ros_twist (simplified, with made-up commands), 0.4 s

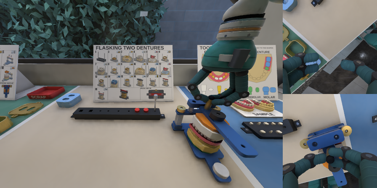R 413 -183 930, 0 -1 -100, -26 -97 1, 3, tips 0 -13 129, 12 6 130, -12 7 130. L 328 356 1039, 0 -1 -100, -74 -67 1, 39, tips 0 28 129, 12 -28 130, -12 -28 130. Base. Head 0 28. Camera 199 0 1069, 88 0 -47, 0 -100 0

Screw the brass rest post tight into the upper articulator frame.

right_twist: {linear: {x: -0.005, y: 0.002, z: 0.000}, angular: {x: 0.01, y: 0.00, z: -2.13}}
right_gripper: {position: 0.000}
right_thumb: {thumb_x: 0.000, thumb_y: 0.000, thumb_z: 0.000}
right_index: {index_x: 0.000, index_y: 0.000, index_z: 0.000}
right_middle: {middle_x: 0.000, middle_y: 0.000, middle_z: 0.000}
left_twist: {linear: {x: 0.000, y: 0.000, z: 0.000}, angular: {x: 0.00, y: 0.00, z: 0.00}}
left_gripper: {position: 0.039}
left_thumb: {thumb_x: 0.000, thumb_y: 0.000, thumb_z: 0.000}
left_index: {index_x: 0.000, index_y: 0.000, index_z: 0.000}
left_middle: {middle_x: 0.000, middle_y: 0.000, middle_z: 0.000}
cmd_vel: {linear: {x: 0.000, y: 0.000}, angular: {z: 0.000}}
head: {pan: 0.00, tilt: 0.00}
